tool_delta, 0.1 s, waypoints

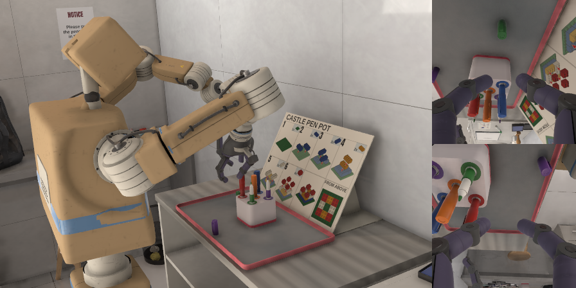R 14 471 1297, -18 91 37, -89 1 -45, 29, tips 0 -23 146, 0 23 147. L 28 481 1480, 24 91 -33, 80 0 59, 25, tips 0 21 146, 0 -20 147. Base. Camera 1439, -2 27 96, 100 7 0

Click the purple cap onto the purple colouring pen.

R524556535500500500501t500500500i500501500 L500501501500499499501t500501500 B500500500
